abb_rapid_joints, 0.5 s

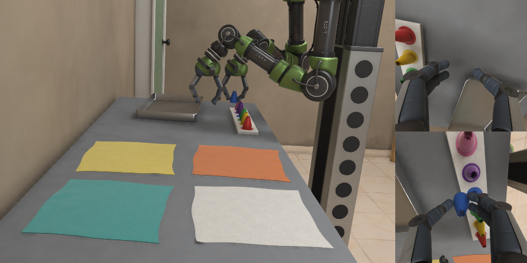R joints -47 -22 135 -32 -87 -130, 305 -68 88, 0 0 -100, -99 15 0, 25, tips 0 -23 145, 12 19 147, -12 19 147. L joints -25 -8 127 -18 -82 -155, 426 99 107, 0 0 -100, 100 7 0, 44, tips 0 31 145, 12 -30 147, -12 -29 147. Torso joints 675. Base. Camera 490 1510 397, -3 -96 -28, -100 1 5
T_ROB_R: MoveAbsJ [-46.9,-22.2,134.7,-32.2,-87.3,-130.3], vmax, fine, tool0;
T_ROB_R: g_MoveTo 25.2;
T_ROB_R: Set_thumb [0.0,-23.0,145.4];
T_ROB_R: Set_index [11.5,19.3,146.6];
T_ROB_R: Set_middle [-11.5,19.5,146.9];
T_ROB_L: MoveAbsJ [-24.7,-8.4,126.9,-18.1,-82.4,-154.7], vmax, fine, tool0;
T_ROB_L: g_MoveTo 43.7;
T_ROB_L: Set_thumb [0.0,31.2,145.4];
T_ROB_L: Set_index [11.5,-29.8,146.7];
T_ROB_L: Set_middle [-11.5,-29.5,146.9];
Set_torso [675.2];
Set_base [0.0,0.0,0.0];

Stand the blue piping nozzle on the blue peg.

T_ROB_R: MoveAbsJ [-56.5,-23.6,132.8,-35.6,-89.8,-121.2], vmax, fine, tool0;
T_ROB_R: g_MoveTo 10.3;
T_ROB_R: Set_thumb [0.0,-20.5,144.7];
T_ROB_R: Set_index [11.5,16.9,145.8];
T_ROB_R: Set_middle [-11.5,16.6,145.8];
T_ROB_L: g_MoveTo 44.0;
T_ROB_L: Set_thumb [0.0,32.1,145.3];
T_ROB_L: Set_index [11.5,-29.9,146.7];
T_ROB_L: Set_middle [-11.5,-29.6,146.8];
Set_base [0.0,-0.1,0.0];
